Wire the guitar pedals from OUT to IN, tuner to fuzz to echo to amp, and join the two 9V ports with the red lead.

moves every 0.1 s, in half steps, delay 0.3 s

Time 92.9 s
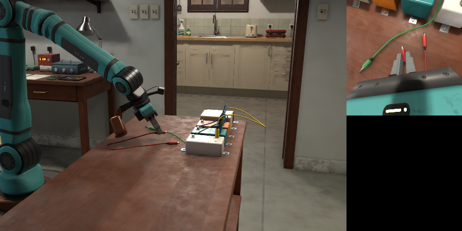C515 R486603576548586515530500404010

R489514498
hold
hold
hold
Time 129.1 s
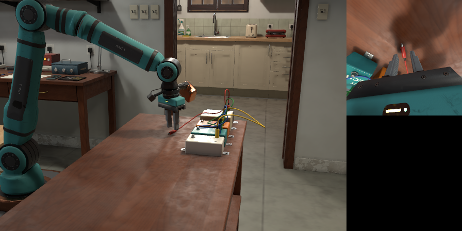C515 R502605595506600506435500576031

hold
hold
hold
R499498498500500500483
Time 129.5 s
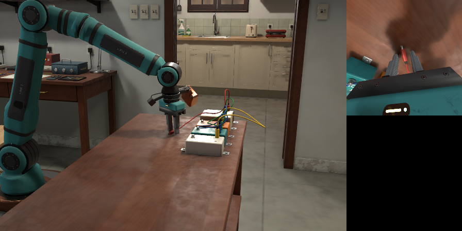C515 R502608595507600506438500579031

hold
hold
hold
R498496501499494498500
R498496501499484498500
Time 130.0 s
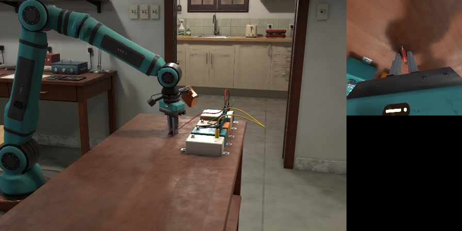C515 R502609595507600506438500579014

R498496501498474501500
R497498499494464507500
R499498498487460511500
R497498499480462516500
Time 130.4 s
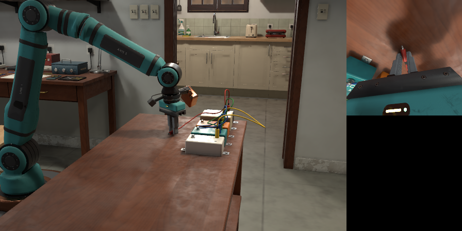C515 R502609595507600506435500576014

R499496498475466518500
R499494496469472520500
R497494499466474522500
R497496499463476521500
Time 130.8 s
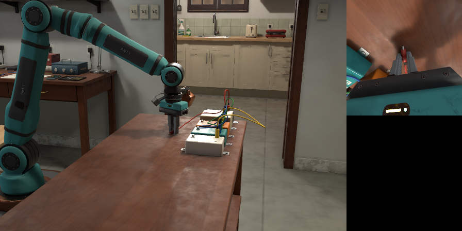C515 R502609595501600500420500560014

R497496499460478520500
R499494498460480520500
R499494498463482516500
R500496500470486511500
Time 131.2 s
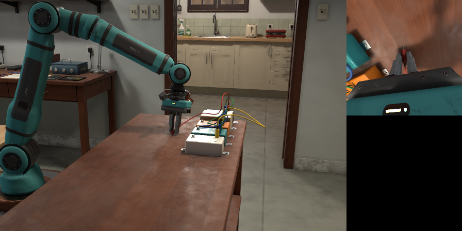C515 R502608594489597477410500544014

R497496499479490508500
hold
hold
R497496499498500501500
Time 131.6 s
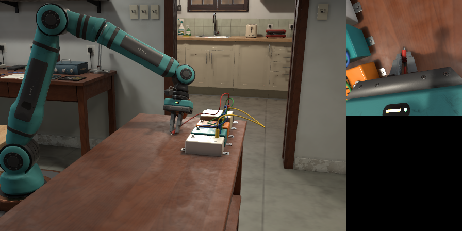C515 R503608594484589458407500536014

R497496499500500500493
R498498501500500500493
R498498501500500500494
R498498501500500500495
